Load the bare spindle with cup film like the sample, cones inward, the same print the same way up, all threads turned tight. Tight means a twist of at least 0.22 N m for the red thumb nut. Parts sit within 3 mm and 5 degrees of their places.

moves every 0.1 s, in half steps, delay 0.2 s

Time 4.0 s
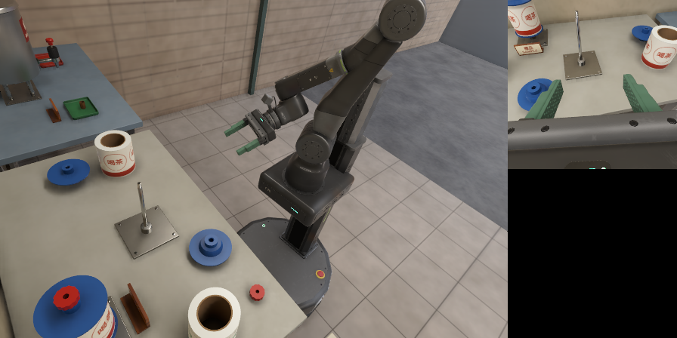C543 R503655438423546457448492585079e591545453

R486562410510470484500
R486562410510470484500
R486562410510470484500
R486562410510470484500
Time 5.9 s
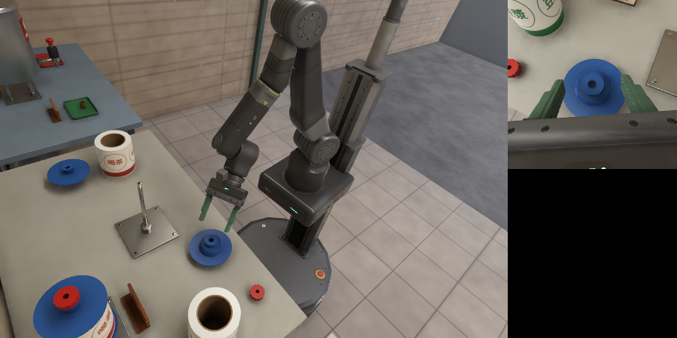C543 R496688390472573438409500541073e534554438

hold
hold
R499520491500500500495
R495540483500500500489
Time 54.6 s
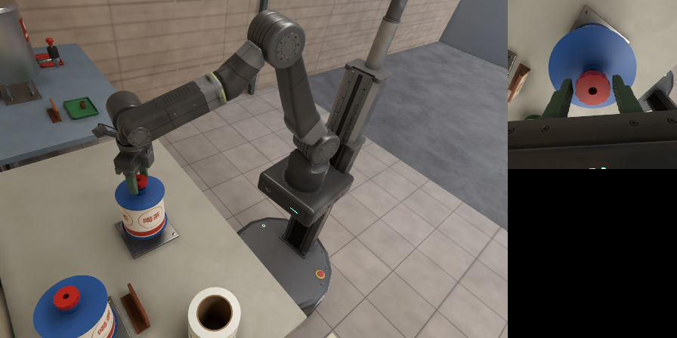C543 R443662400500600500509500600052e522563427

R502500501500494500500
hold
hold
hold
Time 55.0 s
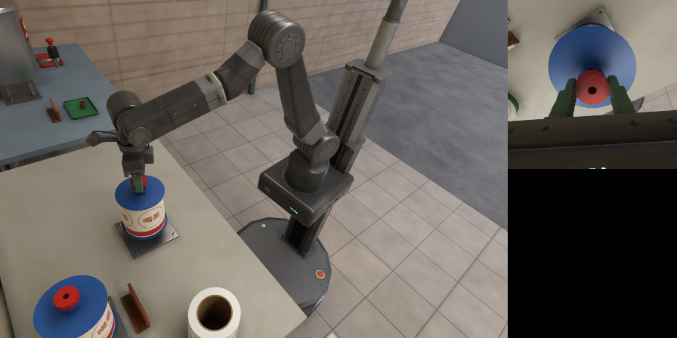C543 R444662401500600500479500598040e522563427

hold
R503502499500546500500
R503502499500592500500
R502502501500608500500
R502502501500610500500
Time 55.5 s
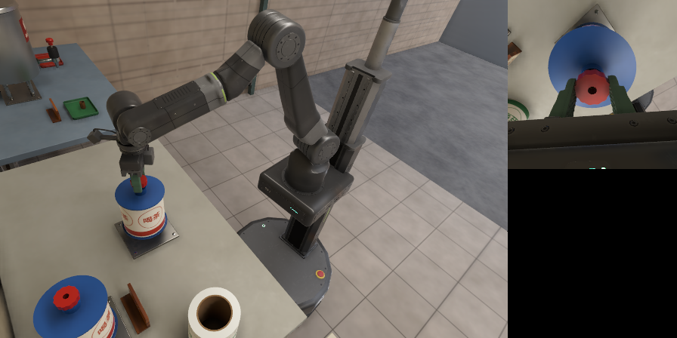C543 R444662400500600500502500600040e522563427

R502502501500610500500
R502502501500610500500
R502502501500610500500
R504502501500610500500
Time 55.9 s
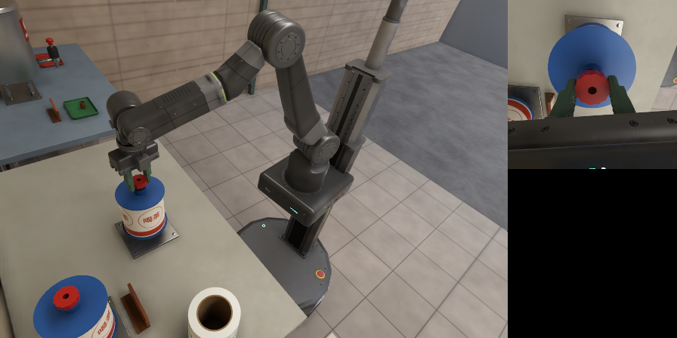C543 R443662400500600500574500567040e522563427

R504502501500610500500
R504502501500610500500
R504502501500610500500
R504502501501610498500
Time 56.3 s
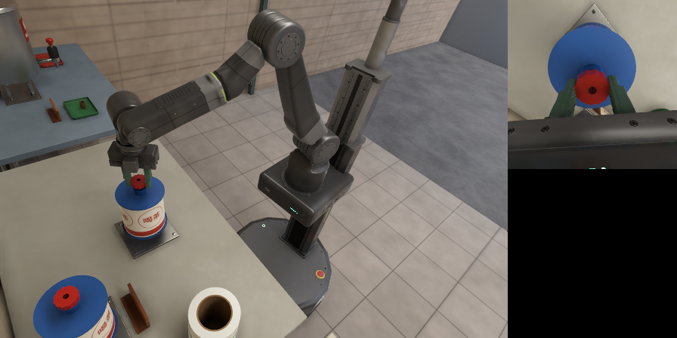C543 R443662400500600500598500481040e522563427

R506502502501610498500
R506502502500610500500
R506502502501610498500
R506502500501610498500
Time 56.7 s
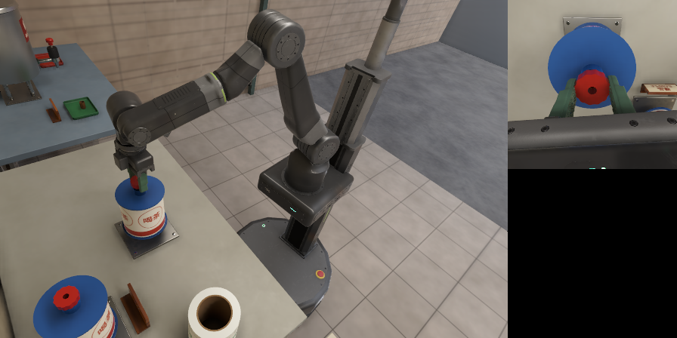C543 R443662400499600500553500415040e522563427

R506502500501610498500
R506502500501610498500
R506502500500610500500
R506502500500608500500
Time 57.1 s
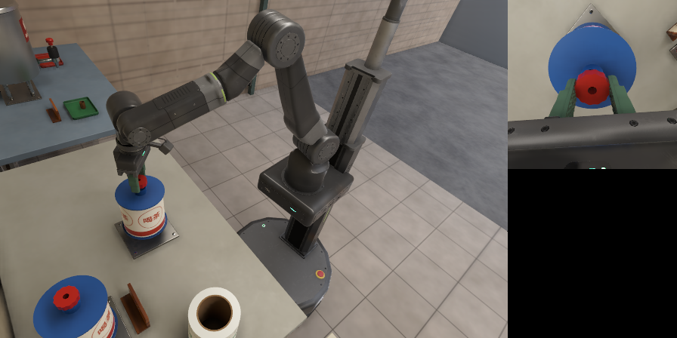C543 R443662401500600500474500404040e522563427

R506502500499608497500
R505502498498610499500
R505502498500610500500
R505502498498610499500
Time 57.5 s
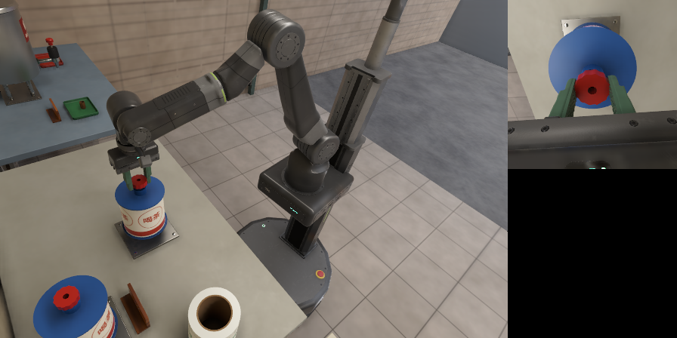C543 R443662401500600500417500444040e522563427

R505502498498610499500
R505502498500610500500
R503502497500610500500
R503502497498602499512
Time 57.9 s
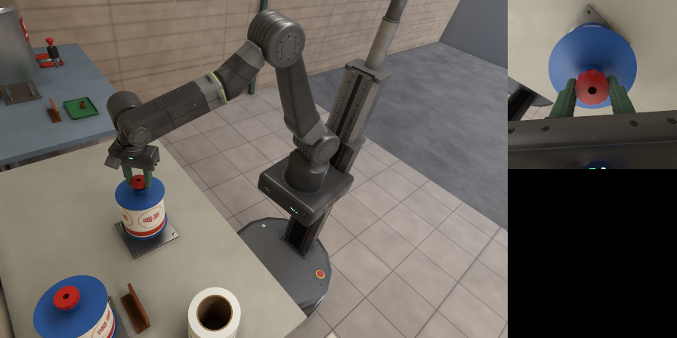C543 R443662401500600500403500523040e522563427

R503502499500564500500
R503502499500524500500
hold
R502500501498492499500
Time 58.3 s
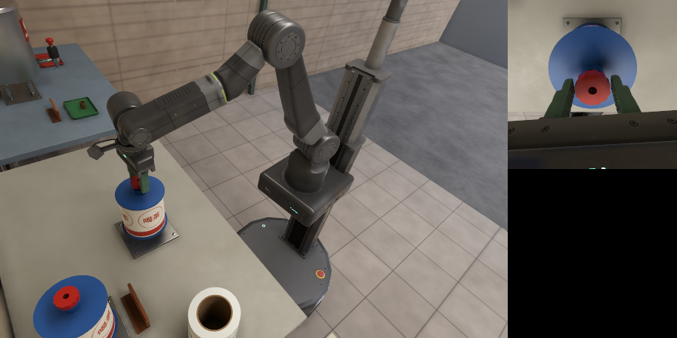C543 R444663400500600501432500574052e522563427

R502500501500454500500
R502500501500414500500
R504500500500394500500
R502500501500390500500
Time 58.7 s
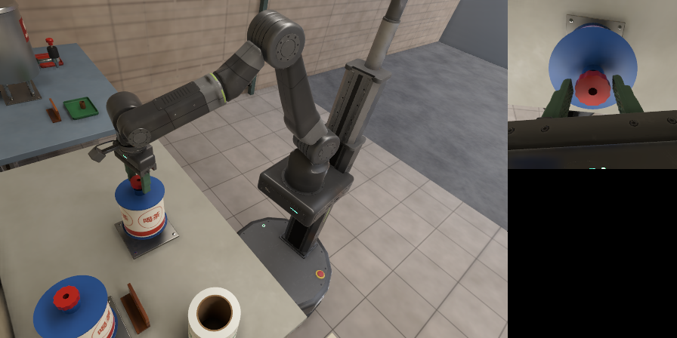C543 R443663400500600500418500557052e522563427

R502500501500390500500
R502502501498392499500
R504500501498392499500
R502500501499390502500
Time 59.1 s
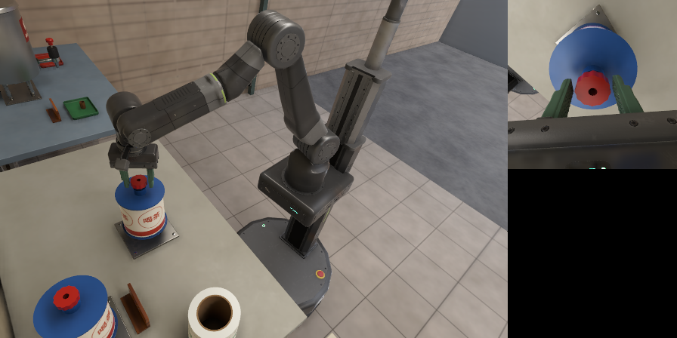C543 R443663400500600500405500469052e522563427

R502500501499390502500
R502502501500390500500
R502502501500390500500
R502500501500392500500
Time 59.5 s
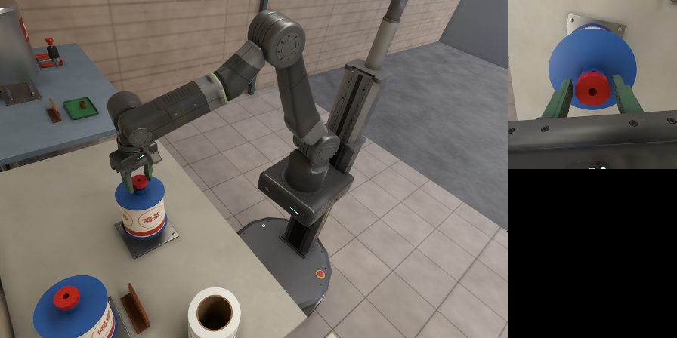C543 R443662400500600500449500414052e522563427

R504500501500392500500
R502500501500390500500
R503500499500390500500
R503502499500390500500
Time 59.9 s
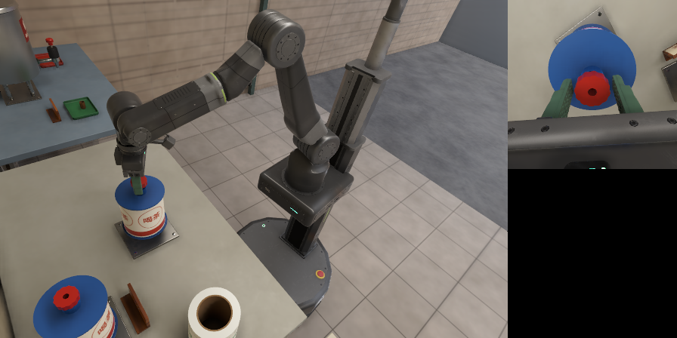C543 R444663401500600500528500404052e522563427

R502502501500390500500
R502500501499392502500
R504500501499392502500
R504500501500390500500
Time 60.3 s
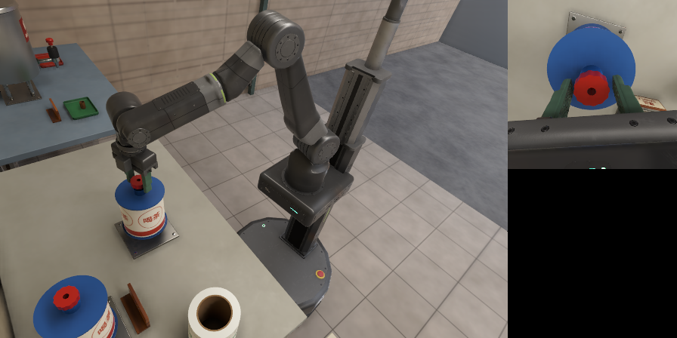C543 R443663400500600500589500455052e522563427

R502500501500390500500
R502502501500392500500
R502500501500392500500
R502500501500390500500
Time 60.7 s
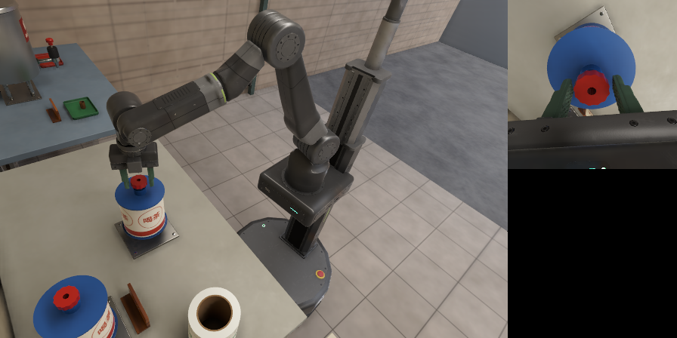C543 R443663400500600500594500535052e522563427

R502500501499390502500
R504502501499390502500
R502500501500390500500
R503500499500398500476
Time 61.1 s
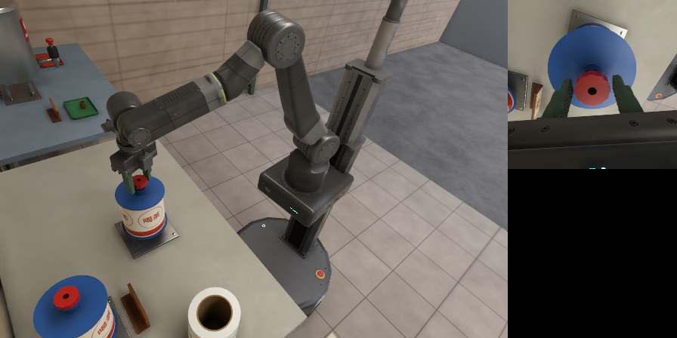C543 R444663400500600500529500596052e522563427

R503502499500434500500
R504500501500474500500
R502500501
hold
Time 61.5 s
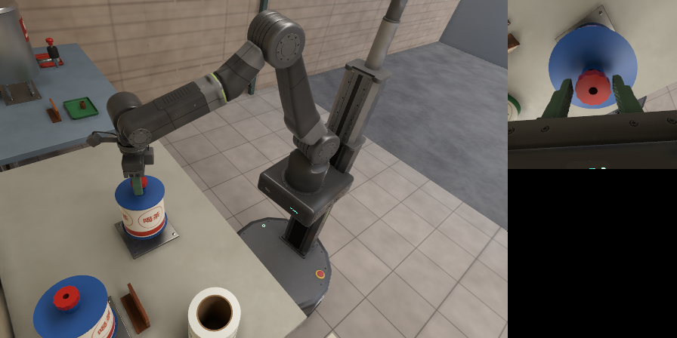C543 R444663400500600500479500598052e522563427

hold
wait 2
R503502499500546500500
R503502499500590500500
R502502501500608500500
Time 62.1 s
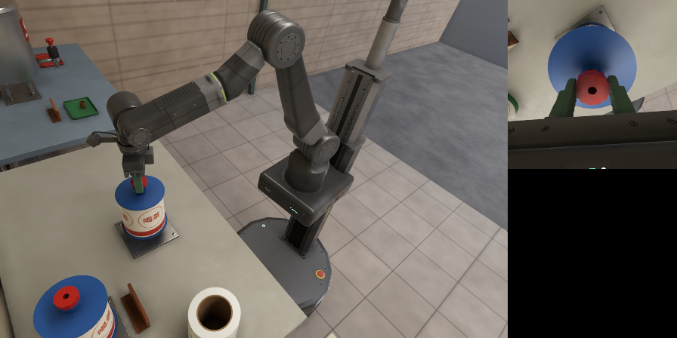C543 R444663401500600500483500598040e522563427

R502502501500610500500
R502502501500610500500
R502502501500610500500
R502502501500610500500
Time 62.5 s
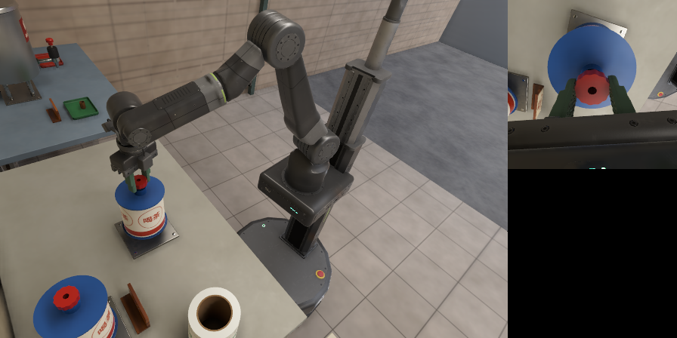C543 R444663400500600500559500581040e522563427

R502502501500610500500
R504502501500610500500
R504502501500610500500
R504502501500610500500
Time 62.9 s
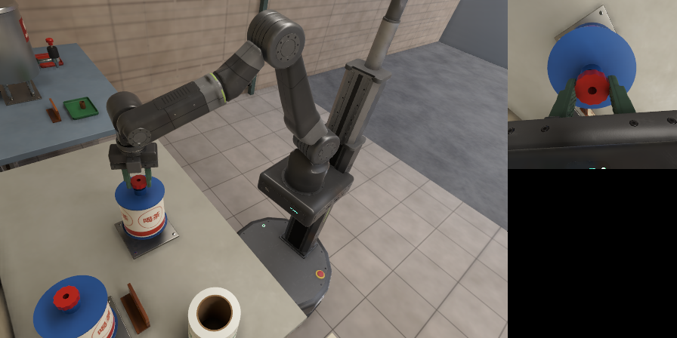C543 R443663400500600500599500512040e522563427

R504502501500610500500
R506502502501610498500
R506502502501610498500
R506502502501610498500
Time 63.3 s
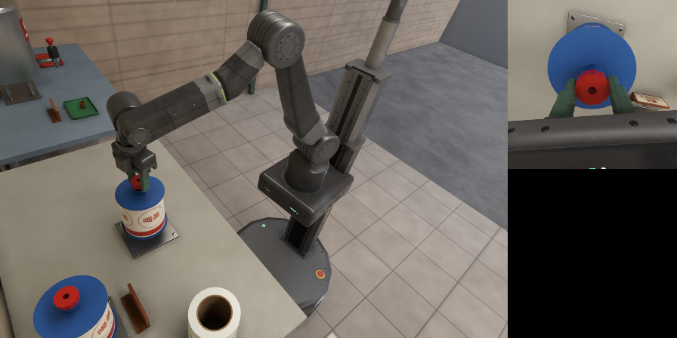C543 R443663400500600500576500435040e522563427

R506502502501610498500
R506502500501610498500
R506502500501610498500
R506502500501610498500
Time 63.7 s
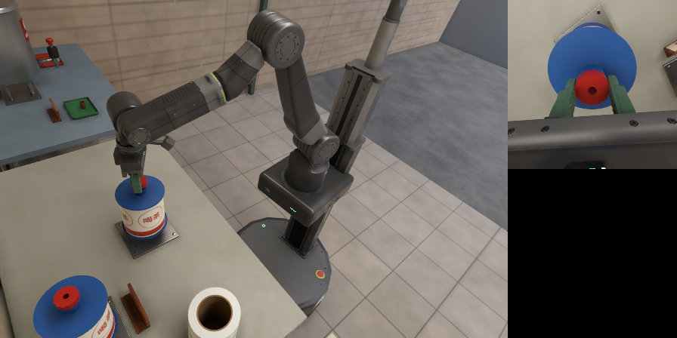C543 R443663400500600500504500400040e522563427

R506502500501610498500
R507502498501608498500
R507502498501608498500
R505502498498610499500
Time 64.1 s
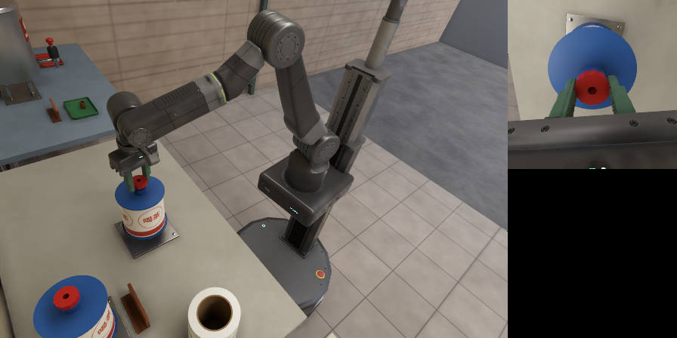C543 R443663401500600500423500436040e522563427

R505502498498610499500
R505502498499610497500
R505502498498610499500
R503502497498610499500
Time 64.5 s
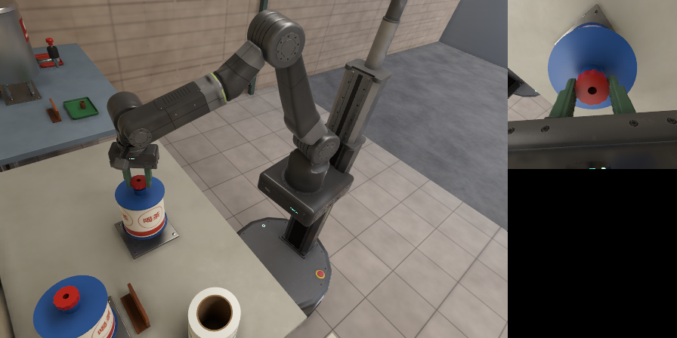C543 R443663401500600500400500503040e522563427

R503502497498602499512
R503502497498564499500
R503502499498524499500
hold
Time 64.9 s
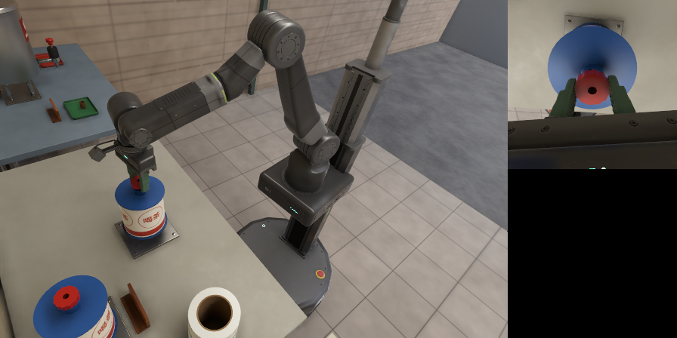C543 R443663401500600500429500571040e522563427

hold
R503500499
R502498501500492500500
R502500501500454500500
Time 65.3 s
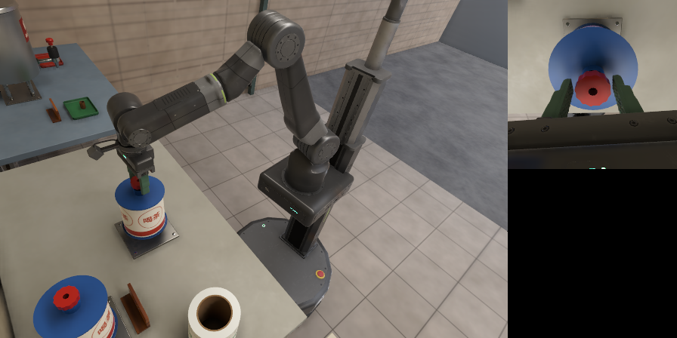C543 R443663400500600500433500574052e522563427

R502500501500412500500
R502500501500394500500
R504500500500392500500
R504502500500390500500
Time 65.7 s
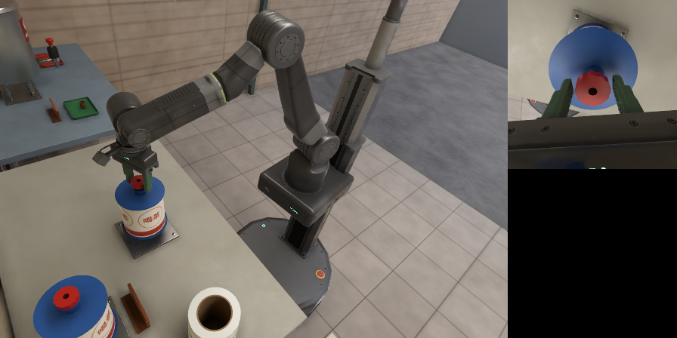C543 R443663400500600500404500529052e522563427

R502502501500390500500
R502500501500392500500
R502500501498392499500
R502500501498390499500
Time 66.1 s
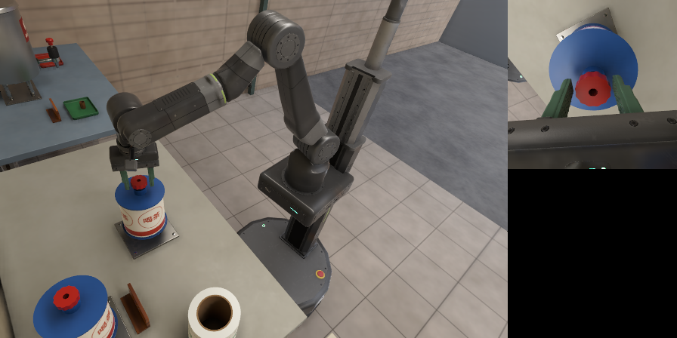C543 R443663400500600500409500459052e522563427

R502502501499390502500
R502500501499390502500
R504500501500390500500
R502500501500392500500
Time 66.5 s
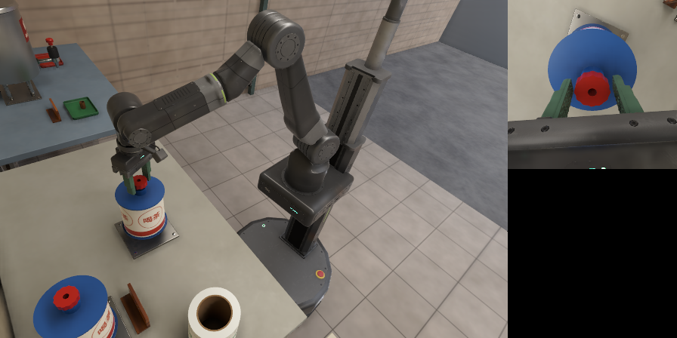C543 R443663400500600500478500402052e522563427

R502502501500392500500
R502502501500390500500
R502500501500390500500
R502500501500390500500
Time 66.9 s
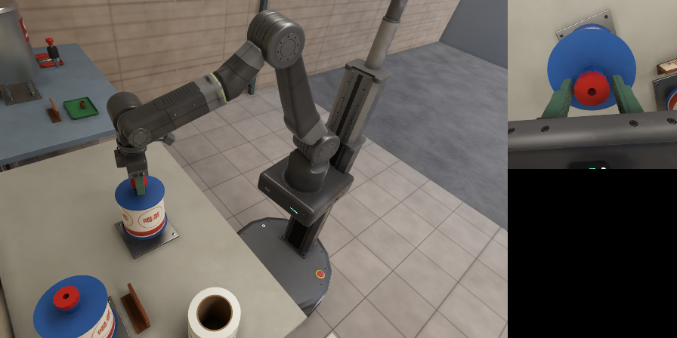C543 R443663400500600500547500412052e522563427

R504500501499392502500
R502500501499392502500
R502500501500390500500
R503502499500390500500
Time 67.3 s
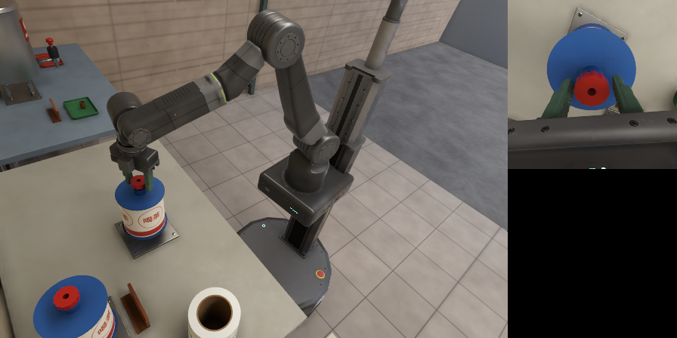C543 R444663400500600500597500474052e522563427

R503502499500390500500
R504500501499390502500
R502500501499392502500
R502500501500392500500
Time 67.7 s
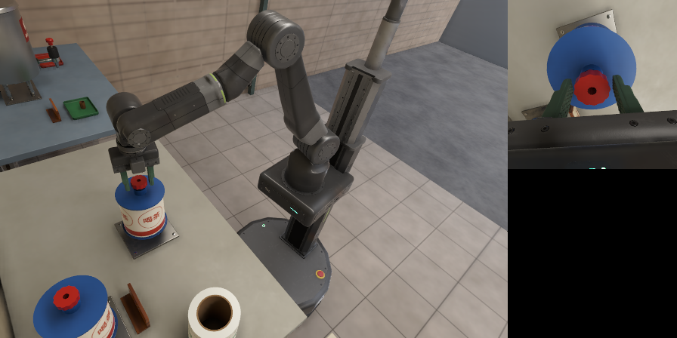C543 R443663400500600500584500554052e522563427

R502502501500390500500
R502500501500390500500
R504500501500398500476
R502500501500434500500
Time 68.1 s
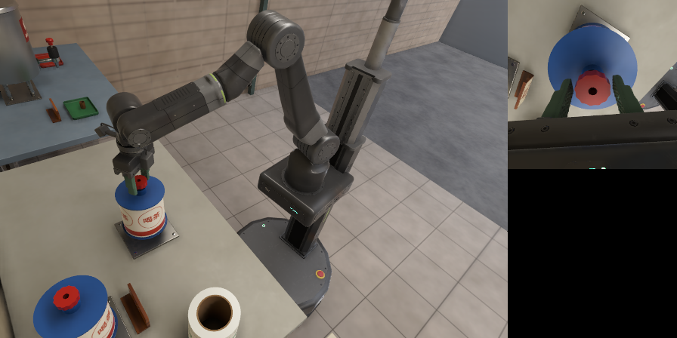C543 R443663400500600500519500598052e522563427

R502500501499474502500
R502500501499494502500
hold
hold
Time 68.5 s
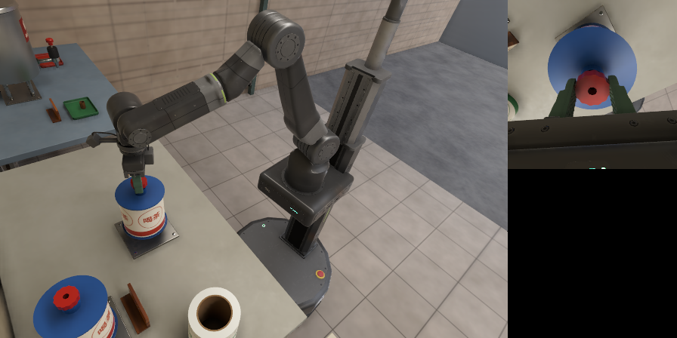C543 R443663401500600500478500598040e522563427

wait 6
R504500501500546500500
R504500501500592500500
R504500501500608500500
R504500501500610500500
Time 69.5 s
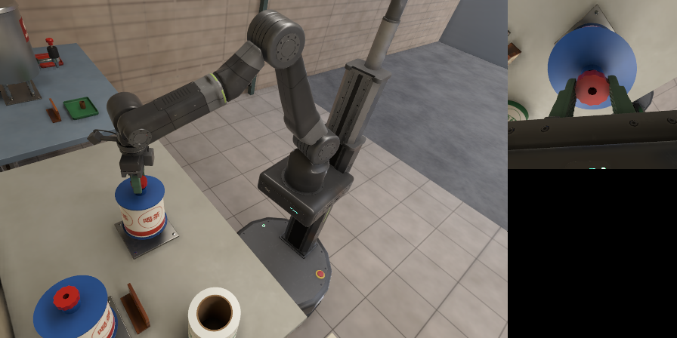C543 R443663400500600500501500600040e522563427

R504500501500610500500
R504500501500610500500
R504500501500610500500
R504500501500610500500
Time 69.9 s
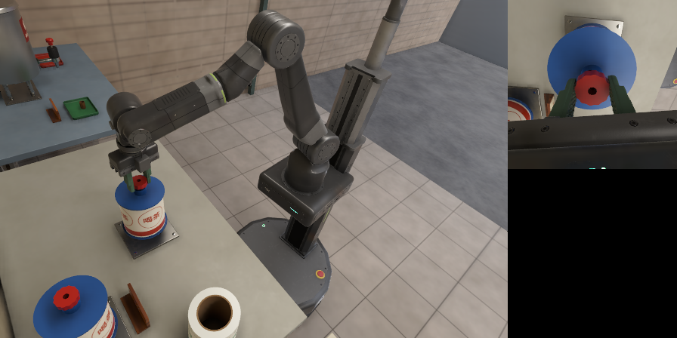C543 R443663400500600500580500559040e522563427

R504500501500610500500
R504500501500610500500
R504500501500610500500
R504500501500610500500
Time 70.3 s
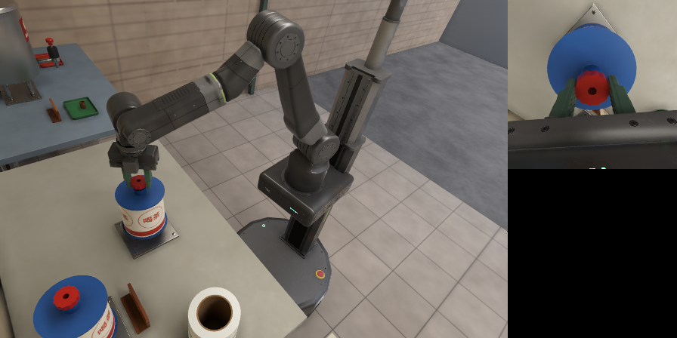C543 R443663400500600500600500492040e522563427

R504500501500610500500
R504500501500610500500
R504500501500610500500
R504500501500610500500
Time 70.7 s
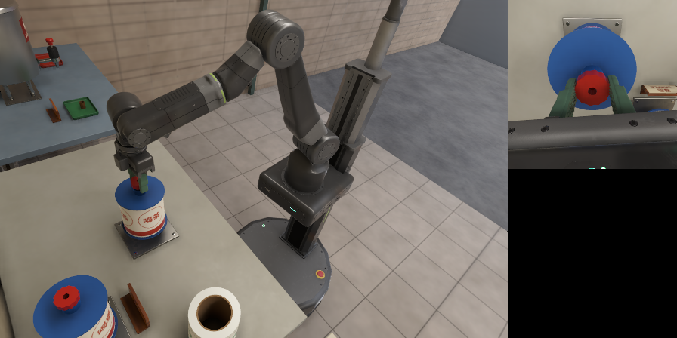C543 R443663400500600500562500421040e522563427

R504500501500610500500
R504500501500610500500
R504500501500610500500
R504500501500610500500
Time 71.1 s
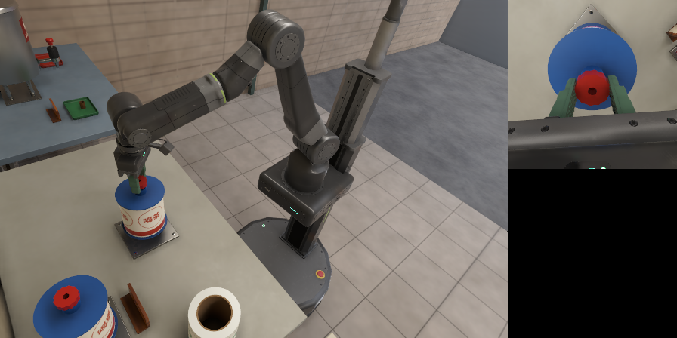C543 R443663400500600500484500401040e522563427

R504500501500610500500
R504500501501610498500
R504500500500610500500
R504500500500610500500
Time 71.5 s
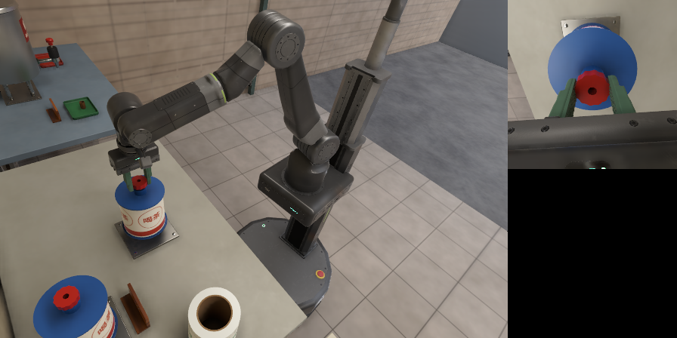C543 R443663401500600500417500445040e522563427

R504500500500610500500
R504500501500610500500
R504500501500610500500
R504500501498602499512
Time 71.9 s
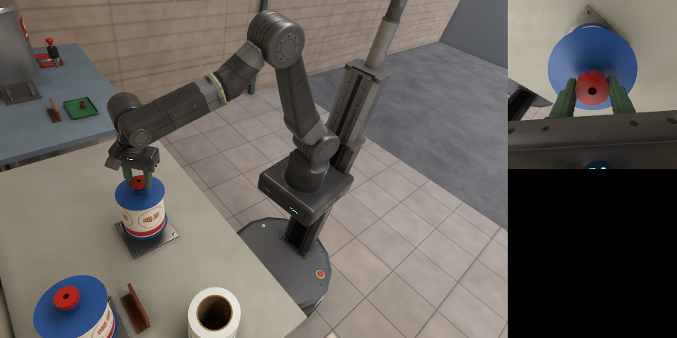C543 R443663401500600500406500533040e522563427

R504500501498564499500
hold
R504500501500504500500
hold
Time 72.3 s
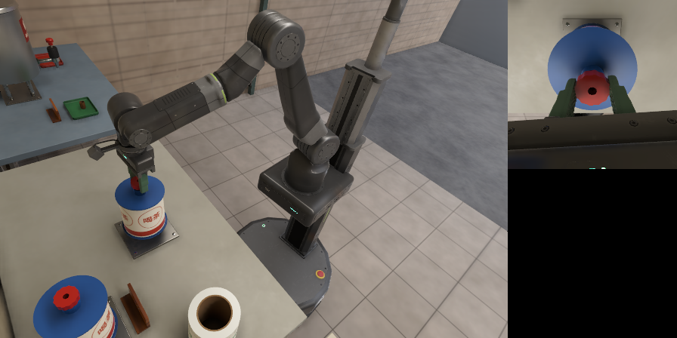C543 R443663401500600500433500574040e522563427

R503500499
R501500498498492499500
R502500501500454500500
R502500501500412500500
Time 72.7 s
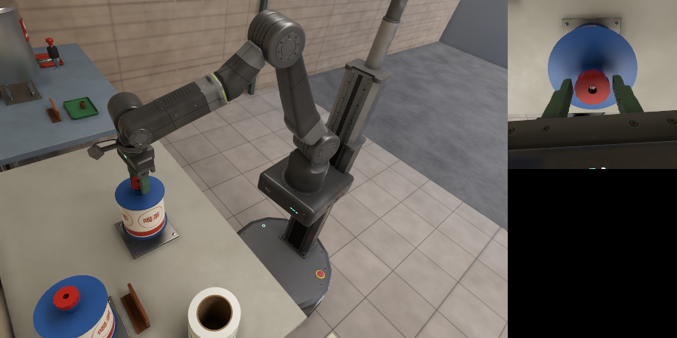C543 R443663400500600500431500573052e522563427

R502500501500394500500
R502502501500392500500
R502502501500390500500
R502500501500390500500
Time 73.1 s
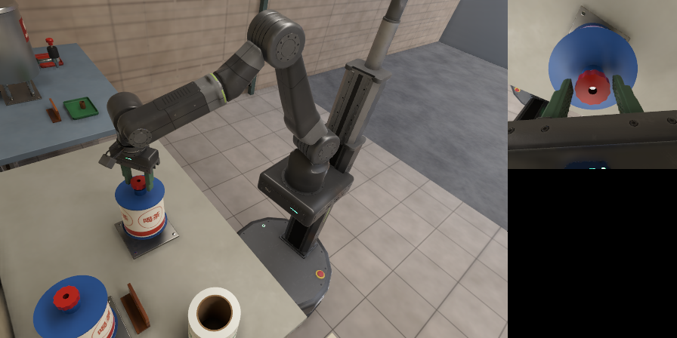C543 R443663401500600500402500519052e522563427

R502500501500392500500
R502500501500392500500
R503500499500390500500
R504500500500390500500
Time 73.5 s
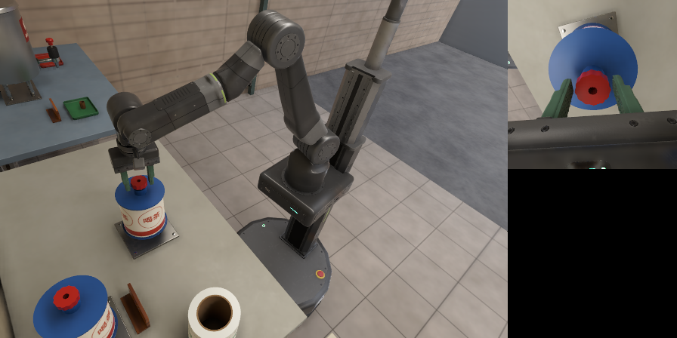C543 R443663401500600500419500442052e522563427

R504500501500390500500
R502502501500390500500
R502502501500392500500
R502500501500392500500
